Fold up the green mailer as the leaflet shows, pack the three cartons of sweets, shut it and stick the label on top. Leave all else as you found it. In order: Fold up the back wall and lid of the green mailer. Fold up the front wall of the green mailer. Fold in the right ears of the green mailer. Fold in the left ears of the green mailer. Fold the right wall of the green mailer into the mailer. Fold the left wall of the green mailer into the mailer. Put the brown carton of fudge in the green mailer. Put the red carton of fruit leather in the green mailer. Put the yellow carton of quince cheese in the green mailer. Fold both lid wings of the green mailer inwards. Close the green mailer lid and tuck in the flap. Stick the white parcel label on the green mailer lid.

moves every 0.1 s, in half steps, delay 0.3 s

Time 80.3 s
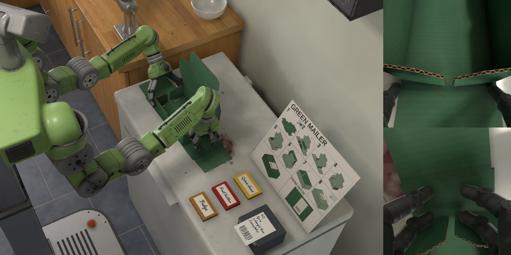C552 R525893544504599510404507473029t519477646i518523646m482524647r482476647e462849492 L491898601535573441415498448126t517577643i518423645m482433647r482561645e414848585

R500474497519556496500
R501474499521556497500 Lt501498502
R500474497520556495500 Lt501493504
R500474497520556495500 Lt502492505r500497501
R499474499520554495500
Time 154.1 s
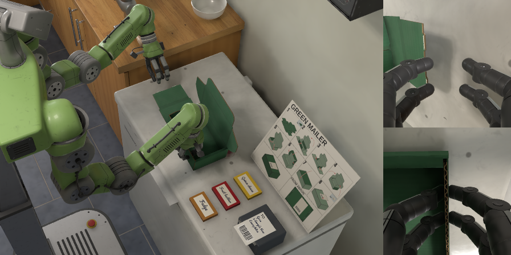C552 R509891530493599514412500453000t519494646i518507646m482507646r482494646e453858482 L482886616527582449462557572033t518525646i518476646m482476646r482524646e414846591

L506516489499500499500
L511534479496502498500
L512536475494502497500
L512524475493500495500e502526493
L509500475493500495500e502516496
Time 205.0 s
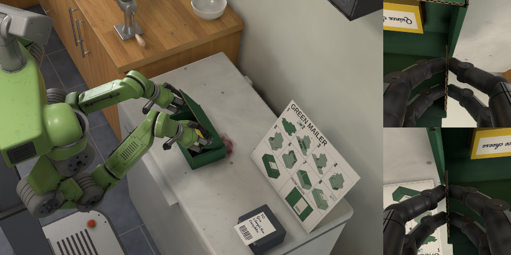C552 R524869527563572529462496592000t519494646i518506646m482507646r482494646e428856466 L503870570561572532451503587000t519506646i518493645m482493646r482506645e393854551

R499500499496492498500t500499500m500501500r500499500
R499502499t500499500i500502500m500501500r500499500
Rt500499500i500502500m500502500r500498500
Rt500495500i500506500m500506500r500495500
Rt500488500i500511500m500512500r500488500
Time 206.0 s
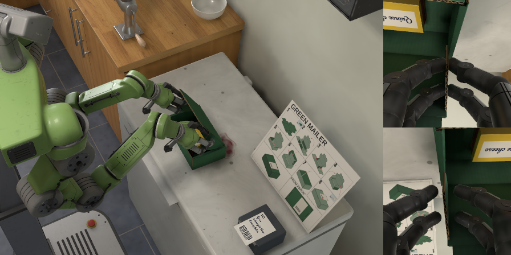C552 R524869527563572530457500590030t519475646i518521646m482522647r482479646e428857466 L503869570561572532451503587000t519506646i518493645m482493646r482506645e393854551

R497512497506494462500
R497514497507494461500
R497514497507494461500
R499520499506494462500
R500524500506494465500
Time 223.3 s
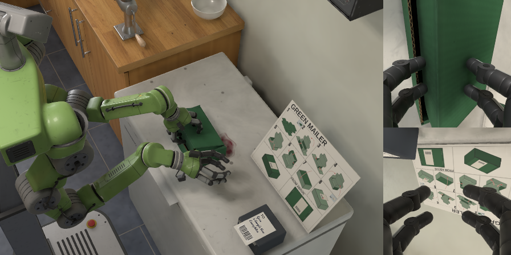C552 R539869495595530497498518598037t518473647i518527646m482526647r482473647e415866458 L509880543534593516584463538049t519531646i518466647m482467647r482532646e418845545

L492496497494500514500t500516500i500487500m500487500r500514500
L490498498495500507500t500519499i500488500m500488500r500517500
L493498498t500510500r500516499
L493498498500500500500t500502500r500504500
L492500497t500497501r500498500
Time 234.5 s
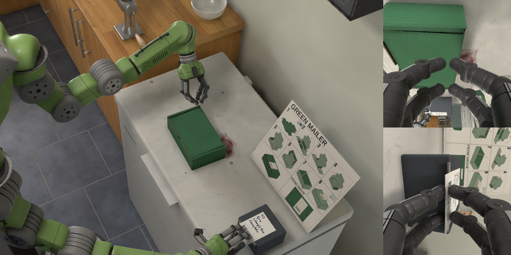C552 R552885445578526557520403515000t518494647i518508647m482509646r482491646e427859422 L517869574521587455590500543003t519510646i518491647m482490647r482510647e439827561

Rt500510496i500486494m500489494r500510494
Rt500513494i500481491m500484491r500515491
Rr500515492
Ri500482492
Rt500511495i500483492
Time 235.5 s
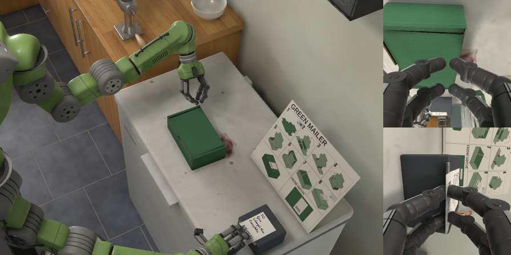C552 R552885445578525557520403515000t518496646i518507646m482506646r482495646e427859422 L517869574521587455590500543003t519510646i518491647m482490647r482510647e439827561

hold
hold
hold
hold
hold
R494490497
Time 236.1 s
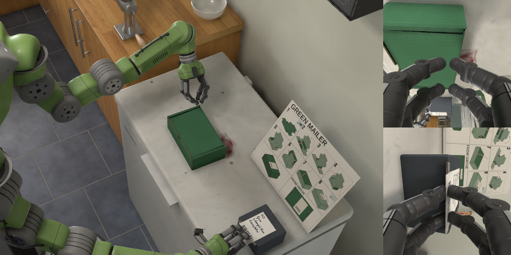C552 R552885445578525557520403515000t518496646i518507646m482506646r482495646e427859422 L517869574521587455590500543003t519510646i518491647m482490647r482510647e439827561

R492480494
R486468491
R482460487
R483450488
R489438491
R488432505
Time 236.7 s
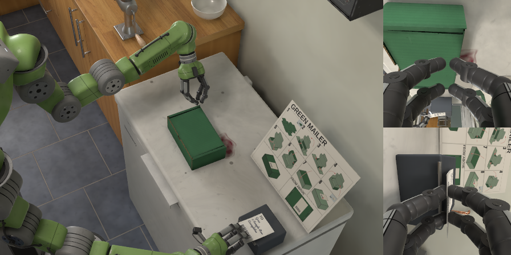C552 R550879443578526557520403516000t518496646i518507646m482506646r482495645e424859422 L517869574521587455590500543003t519510646i518491647m482490647r482510647e439827561

R482432528
R472450556
R463474581500502500500
R458492596
R459498600501502499500
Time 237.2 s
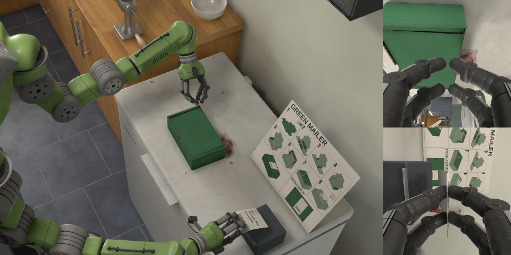C552 R545864448578526557521403516000t518496646i518507646m482506646r482495645e420857424 L517869574521587455590500543003t519510646i518491647m482490647r482510647e439827561

R459500600
R458498599
R459498597500502500500
R459498597e475492523 Le503502500
R458498599501500499500
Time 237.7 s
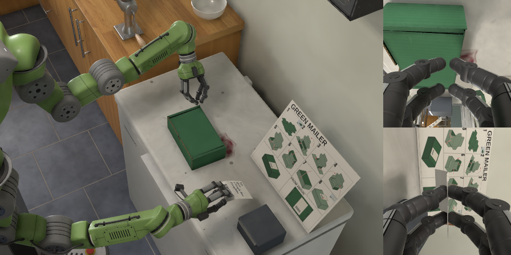C552 R535863476580526555521403515000t518496646i518507646m482506646r482495645e409860432 L517869574521587455590500543003t519510646i518491647m482490647r482510647e439827561

R458500599
R458500599
R459498597500502500500
R459500597
R458500599500502500500
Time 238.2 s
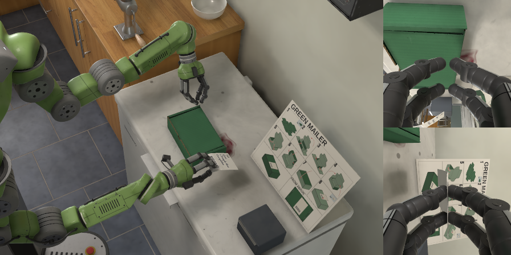C552 R525863500580525554521403515000t518496646i518507646m482506646r482495645e404859437 L517869574521587455590500543004t519510646i518491647m482490647r482510647e439827561

R456498597r500512494
R458498596
R464498588500502500500
R470496571
R478498544
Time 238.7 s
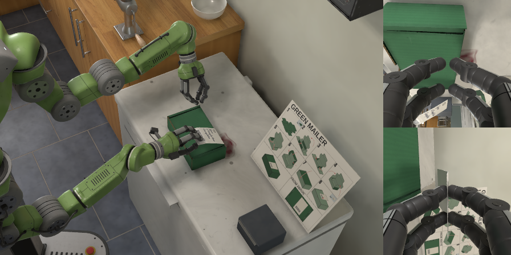C552 R514863528581526552521403514000t518496646i518507646m482506646r482495645e403857445 L517869574521587455590500543004t519510646i518491647m482490647r482510647e440827561

R489498518
R496498501
hold
hold
R500520500500500503500
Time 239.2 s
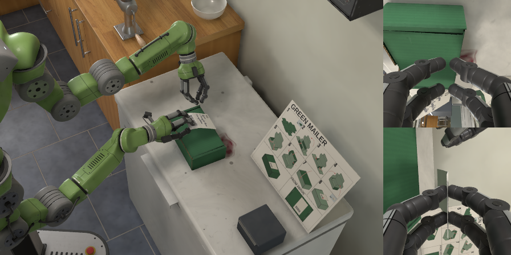C552 R509863542582526552521403514000t518496646i518507646m482506646r482495645e405856453 L517869574521587455590500543004t519510646i518491647m482490647r482510647e439827561

R503542500497500506500
R503548500494500508500
R500542500492500512500
R497534497488500522500
R494524497482500528500 L499498493
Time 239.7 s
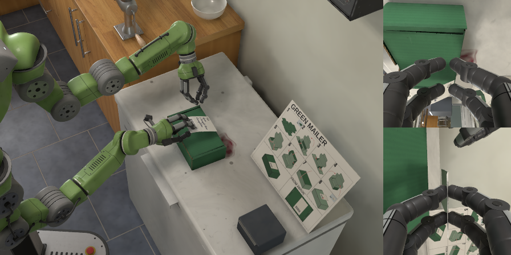C552 R510870542581530551525405516000t518496646i518507646m482506646r482495645e406857454 L517869574521587455590500543004t519510646i518491647m482490647r482510647e439827561

R494518497480500529500 L505502476
R494516497483500529500 L514508460500502500500
R499512499483500529500 L519512447
R499512499483500526500 L522510441
R499504499489500515500 L522510441
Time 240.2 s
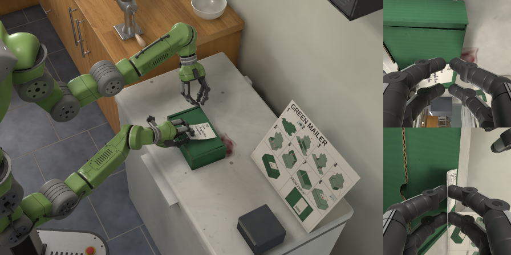C552 R509878542572552545544415528000t518496646i518507646m482506646r482495645e409852457 L518870571521587455590500543004t519510646i518491647m482490647r482510647e440828560

R497500497495500507500 L521512443501502499500
L518512446
L515514454
L508518468
L504520480
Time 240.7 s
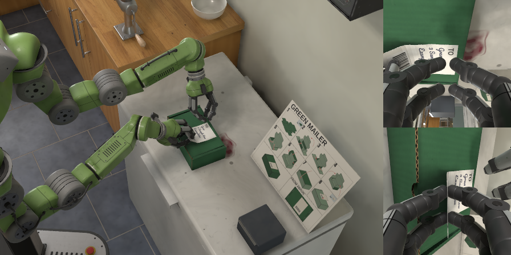C552 R509881541563567540556426536000t518496646i518507646m482506646r482495645e415845462 L525874555521587455591500541004t519510647i518491647m482490647r482510647e442832552

L502522487
L499522490
L499520493
L499518493
L497516494
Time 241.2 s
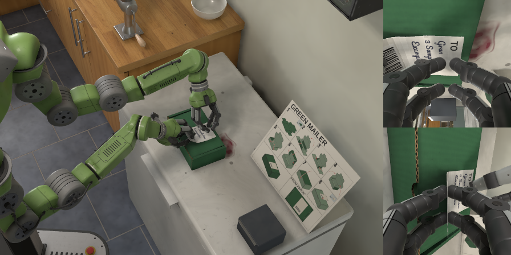C552 R509881541563567540556426536000t518496646i518507646m482506646r482495645e415845462 L527880549521587455591500541004t519510647i518491647m482490647r482510647e443835549

R499500499
hold
hold
Rt500506497i500492496m500492496r500506497 Li500500501
Rt500501500i500499500m500499500r500501500 Lt500502502
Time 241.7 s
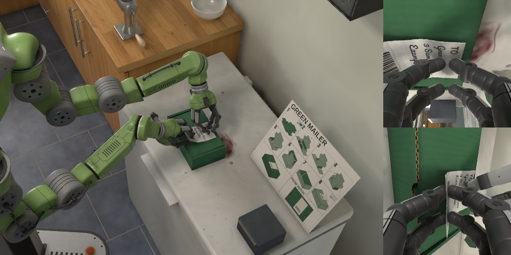C552 R509881541563567540556425536000t518496646i518507646m482506645r482495645e415845462 L528881549522587456591499541003t518509646i518490646m482490647r482510647e443836549

Rt500499500i500501500m500501500r500499500
Rt500498500i500502500m500502500r500498500 Lt500503502
Rt500498500i500502500m500502500r500498500
Rt500497500i500503500m500503500r500497500
Rt500489500i500508500m500509500r500490500 Lt501504502
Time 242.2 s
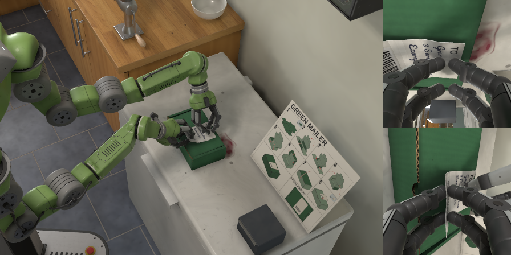C552 R508881541563567540556426536000t518494647i518508646m482507646r482493646e415845462 L528881549522587456591499541003t518509646i518490646m482490647r482510647e443836549

Rt500487499r500488500
Rt500489499m500506501r500488500
Rt500493499r500491500 Lt501505502i500500501
Rt501496500r500492501
Rt500502500i500495499m500496499r500501500 Lt501506502
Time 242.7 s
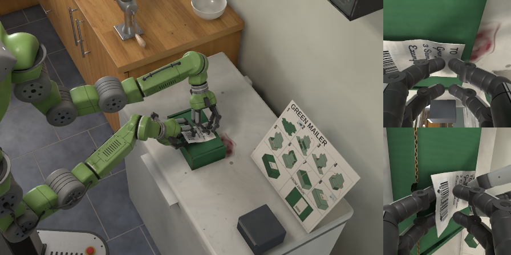C552 R509880542563567540556425536018t518482646i518516646m482516646r482484646e415845462 L528881549521587456591499541003t518508646i518490647m482490647r482510647e443836549

R492502494t500508498i500489496m500489496r500509498
R489502494t500513496i500483493m500484493r500515495 Lt501506502
R486500494t500509497i500488495m500488495 Lt501507503
R483498494i500495499m500495499r500507498
R485496492t500501500i500499501m500500501r500502499
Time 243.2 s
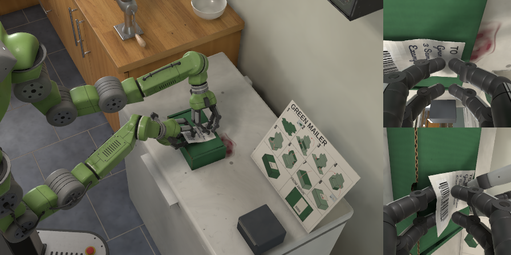C552 R509881541563567540556425536004t518487644i518507643m482507643r482489644e415845462 L528881549521587456591499541003t518509646i518490646m482490647r482510647e443836549

R483496491t500499501i500501501m500502501r500499500
R482496492t500498501i500502501m500503501r500498500 Lt501508503
R483496494t500497501i500503501m500503502r500497501
R488498492t500499501i500502502r500498501
R488498492t501499501i500502502
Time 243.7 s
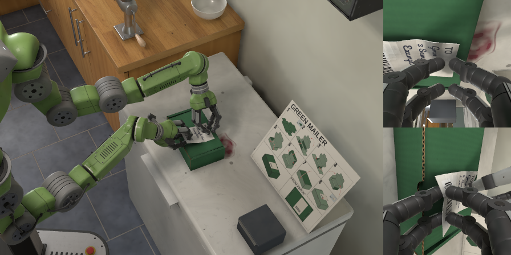C552 R506881540563567540556426536001t518489645i518506644m482507644r482491645e413846460 L528881549521587455591499541004t518510647i518490647m482490647r482510647e443836549

R489500494m500501501r500499500
R489498494t500496500i500508501m500507501r500494500
R488498492t500496500m500507501r500493500
R486500491r500493500 Li500501500
R489498491r500495500 Lt500506502
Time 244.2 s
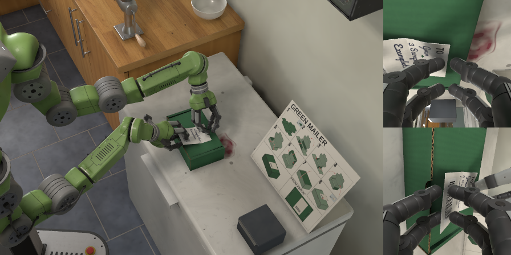C552 R503880539563567540556425536008t519486646i518510646m482511646r482487647e410847458 L528881549521587455591499541005t519510647i518489647m482490647r482510647e443836549

hold
R499500499
hold
Rr500501500 Lt501505502
hold
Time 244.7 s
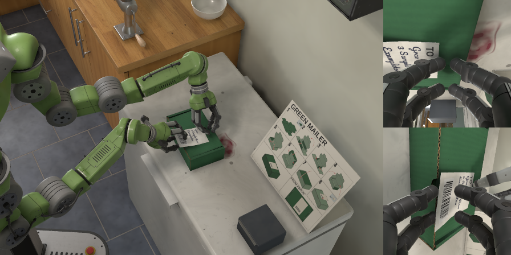C552 R501880538563567540556425536018t519483646i518517647m482517647r482480647e409848457 L528881549522587456591499541004t518510646i518490647m482490647r482510647e443836549

Rr500502500
R503500500r500502500 Li500499500
hold
R500502500r500502500
Lt501505503
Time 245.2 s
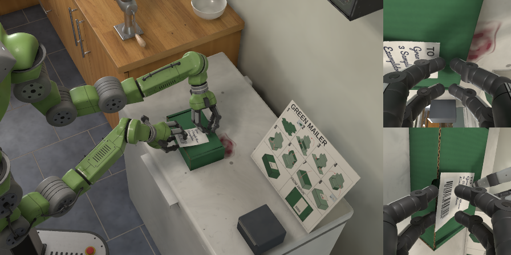C552 R501880538563567540556426536018t519483646i518517647m482517647r482481647e409848457 L528881549522587455591499541004t518510646i518490647m482490647r482510647e443836549

hold
L494512497t501509503i500496501m500497500r500504500
L494500497t501516502i500490500m500491500r500509500
L496484498497500503500t501524501i500483500m500486500r500514500
L494470511498490504500t501530500i500479500m500483500r500517500
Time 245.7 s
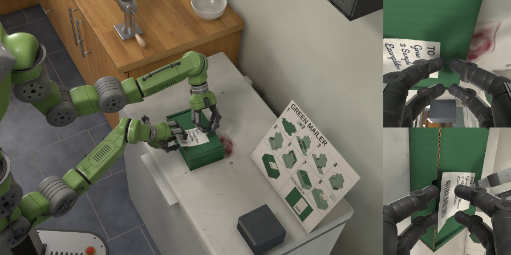C552 R501881538563567540556426536018t519483646i518517647m482517647r482483647e409848457 L528881549522587456591498541004t518510646i518490646m482490647r482510647e443836549

L489464524501480510500t500519498i500482500m500482500r500518500
L482468533502470514500i500483500m500481500r500519500
L480472540504462516500t499507500i500484500m500481500r500519500
R499496499501504499500r500499499 L479480542502460517500t499511500i500483500m500481500r500519500
R503496500500508500500 L480488540504460519500t500515500i500482500m500481500r500519500
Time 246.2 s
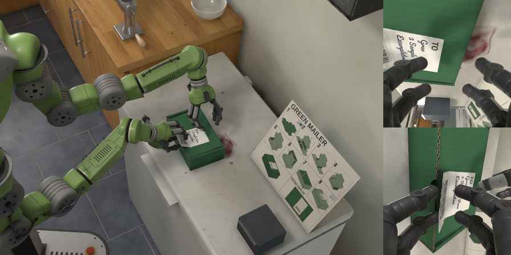C552 R501881538563567540556426536018t519483646i518517647m482517647r482484647e409848457 L526875554522588459584505554062t519542646i518465647m482466647r482534647e442832550

R504496502500508500500 L484496536504460519500t500514500i500482500m500482500r500518500
R504498502500508500500 L485500531504458519500t500516500i500482499m500482499r500518499
R503498500500510500500r500500501 L485504528505458517500t500516500i500482499m500482499r500518499
R501498499500510500500 L483508526505460517500t500517497i500482496m500482496r500518496
R501498499500510500500 L483510523502460517500t500516493i500483492m500483492r500517492
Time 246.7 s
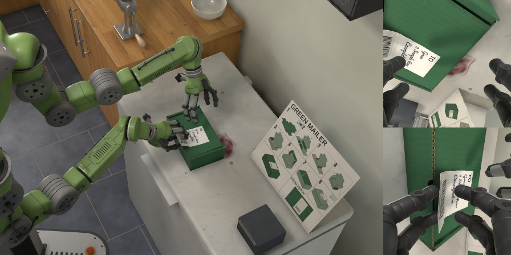C552 R502880539565567536558426532018t519483646i518517647m482517647r482483646e409847459 L521872565520593469555515582109t518562647i518437647m482437647r482563647e439829552

R503498500500508500500 L485510525504460519500t500516490i500483489m500483489r500517489
R504500502500508500500 L486512524504460519500t500513491i500485490m500485490r500515490
R504500502501510499500 L486514524505460517500t500510492
R504498502501510499500 L486514524505460517500e507500505
R501500499500508500500r500499501 L485512522504458519500t500503498e511500506
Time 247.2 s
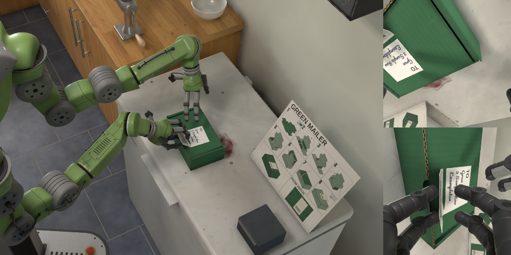C552 R503880539568567530561426527018t519483646i518517647m482517647r482484646e410846462 L517876573514597479517518597126t518588637i518411637m482411637r482589637e439826552

R500500500r500498501 L485512522504458519500e514496509
Re503496503 L488512522504462516500e514502509
L491506514502478509500
hold
Rr500498501
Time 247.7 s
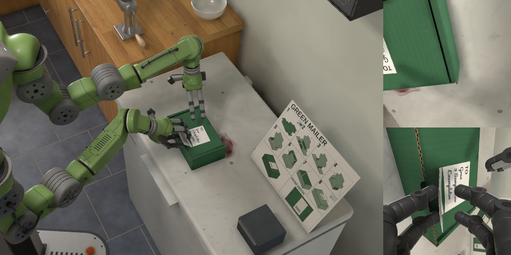C552 R504880539570567526562425524018t519483646i518517647m482517647r482484647e411846464 L514880580505599486476515596126t518594633i518406634m482406634r482594634e442826554

hold
Rr500500499
Rr500501499
R497498497
R496496496
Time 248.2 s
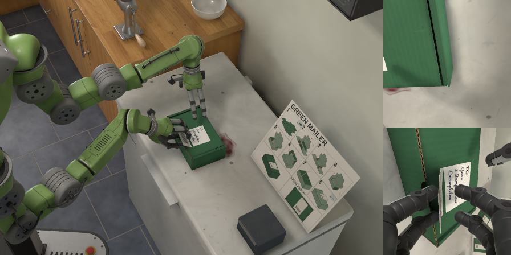C552 R504880539570567526562426524018t519483646i518517647m482517647r482482647e411846464 L514880580504599486474514595126t518594633i518406634m482406634r482594634e442826554

hold
L497496497
hold
hold
Rt500504500i500495500m500495500r500505500 L484512504
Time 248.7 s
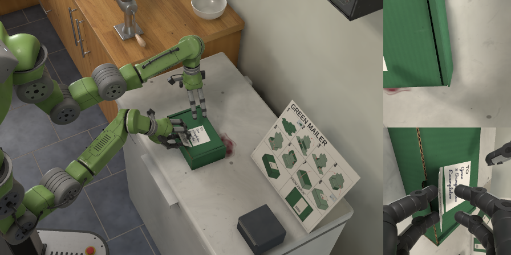C552 R504880539570567526562426524018t519483646i518517647m482517647r482483646e411846463 L514880580504599486474514595126t518594633i518406634m482406634r482594634e442826554

L474526510500498500500
Rt500504500i500495500m500495500 L468532513
Rt500504500i500495500m500495500r500505500 L471530513
Rt500504500i500495500m500495500r500505500 L477526508
Rt500504500i500495500m500495500r500505500 L487520504
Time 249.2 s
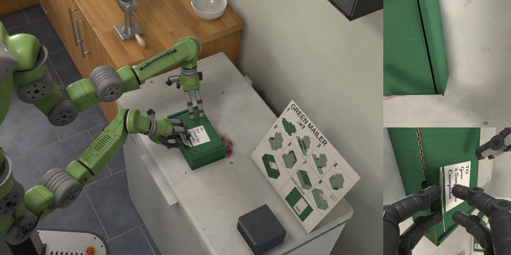C552 R504880539570567526562426524010t519487646i518512647m482512647r482487646e411846463 L509885582504599486473514595126t518594633i518406634m482406634r482594634e439830555

Rt500504500i500494500m500495500r500505500 L494518500
Rt500504500i500496500m500496500r500505500 L496514498
Rt500505500i500499499m500499499 L497508497
Rt500503498i500493496m500493496r500506497
R499498499t500507496i500486493m500486493r500512494
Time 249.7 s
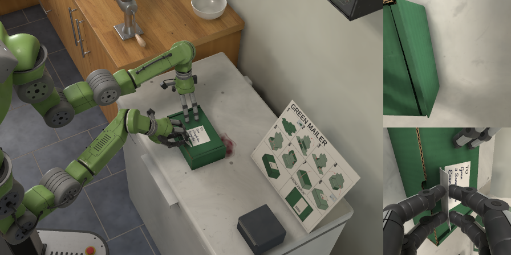C552 R504880539570567526562425524000t519492647i518507648m482507647r482493647e411846463 L507891584504599486473514595126t518594633i518406634m482405633r482594634e436834555

R499496499t500510494i500481490m500481490r500516491
Rt500510495i500483492m500483492
R499496499i500484492
R503492500 Lm500501501
R506486500
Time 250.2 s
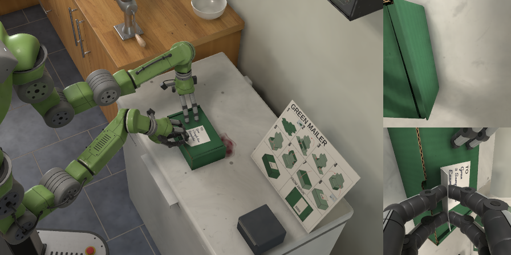C552 R504880539570567526562426524000t519493646i518505646m482506646r482494646e411846463 L507891584504599486473515595126t518594633i518406633m482405633r482594634e436834555

R507484502
R507482502 Lm500502501
R507482505500502497500
R508482503 Lm500502501
R508486503502500496500 Lm500502501
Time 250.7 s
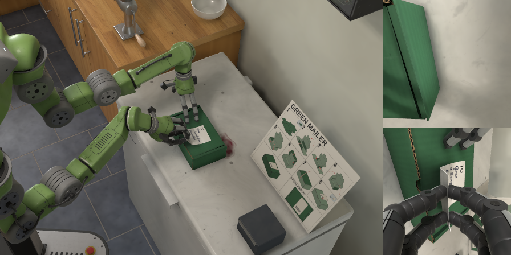C552 R506876539570567526562426524000t519494646i518505646m482506646r482494646e412844464 L507891584504599486473515595126t518594633i518405633m482405633r482594634e436834555

R510484505
R508482503502500496500
R508478503502500496500
R507478502503498494500
R507474502503498494500
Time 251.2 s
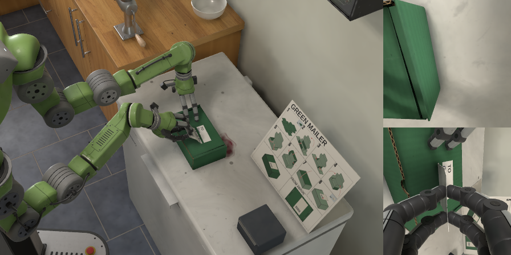C552 R508872541572564526560423523000t519494646i518505646m482506646r482494646e414843466 L507891584504599486473515595126t518594633i518405633m482406633r482594634e436834555

R507472502503500492500
R506478500503498492500
R506480503503498489500
R506478503505498487500
R504478502506498486500
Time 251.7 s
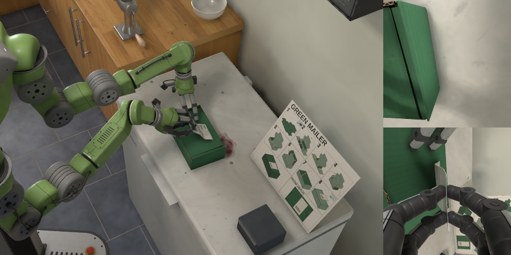C552 R511867542575560528556420522000t519493646i518505646m482505646r482494646e414842466 L507891584505599486473515595126t518594633i518405633m482406633r482594634e436834555

R504478499506498486500 Li500501501
R501486499503498492500
hold
hold
Lm500501501
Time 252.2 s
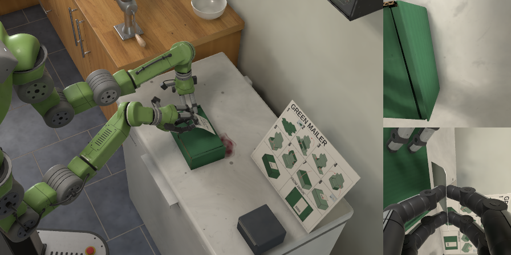C552 R513861543580550533546413519000t519493646i518505646m482505646r482494646e413844465 L507891584504599485473515595126t518594633i518406634m482406633r482594634e436834555

R499502499500500497500
R494512497503500492500
R489522497506498486500
R487526495508498482500
R490526495508498482500i500486493
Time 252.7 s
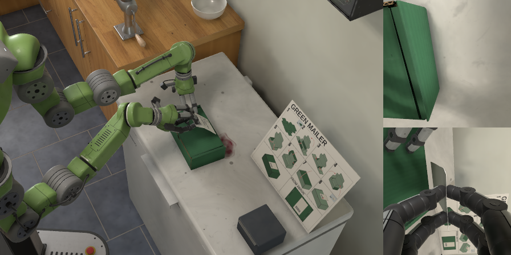C552 R513862543582548533544412518000t519493646i518505646m482505646r482494646e412846464 L507891584504599485473515595126t518594633i518405633m482405633r482594634e436834555

R490526495508498482500 Lm500503502
R489524497506498483500 L499500499
R492514497505500490500 Li500502501
R496504498
R499498499
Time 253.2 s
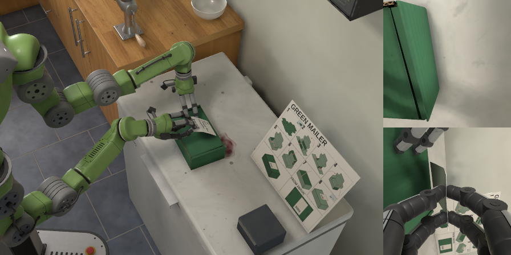C552 R510869542587532537529405513000t519493646i518505646m482505646r482494646e407855459 L507891584504599486473515595126t518594633i518405633m482405633r482594634e436834555

Lm500503502
hold
R497506497499500501500
R496514496498500504500
R493516495495500510500
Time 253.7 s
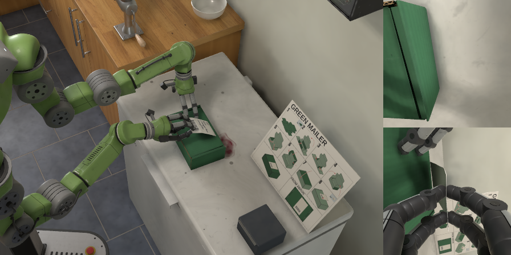C552 R510870542588531537528405512000t519493646i518505646m482505646r482494646e407855459 L507891584504599486473515595126t518594633i518406633m482405633r482594634e437834555

R492514494494500514500
R490514495492500518500
R490516495492500521500 L499498499m500504502
R494512497492500521500 L507486499
R494512497492500521500 L516472496
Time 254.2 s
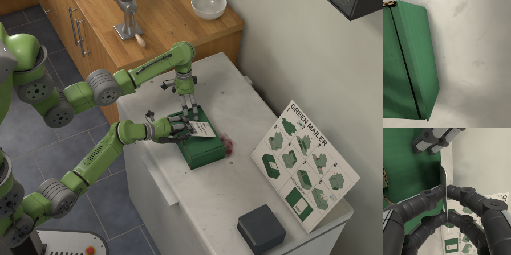C552 R509874542584541535538409517000t519493646i518505646m482505646r482494646e407854460 L507891584504599486473515595126t518594633i518406633m482405633r482594634e436834555

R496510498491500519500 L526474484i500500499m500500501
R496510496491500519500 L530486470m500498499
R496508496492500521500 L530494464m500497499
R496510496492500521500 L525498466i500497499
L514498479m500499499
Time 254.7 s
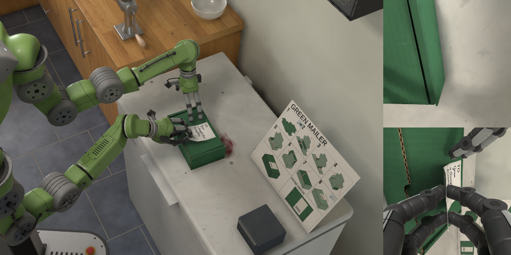C552 R507878541575559531554419523000t519493646i518505646m482505646r482494646e411848463 L512887581504599486473514595126t518594633i518408635m482407635r482594634e441830554

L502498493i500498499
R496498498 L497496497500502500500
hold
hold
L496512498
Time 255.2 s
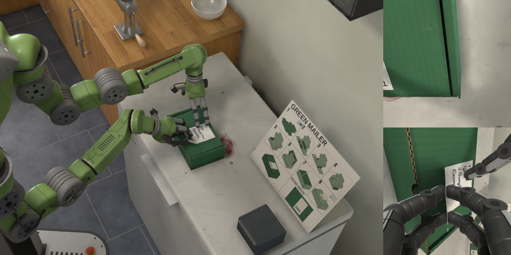C552 R507880541569566529561425526000t519493646i518505646m482505646r482494646e413845464 L516887576504599486473514595126t518594633i518406634m482406634r482594634e443829553

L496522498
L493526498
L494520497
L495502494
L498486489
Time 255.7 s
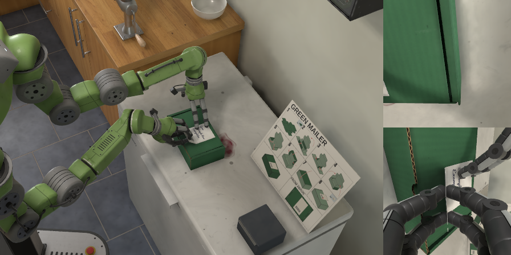C552 R507880541569566529561425526000t519493646i518505646m482505646r482494646e413845464 L516891576504599486474514595126t518594633i518406633m482406633r482594634e443831553

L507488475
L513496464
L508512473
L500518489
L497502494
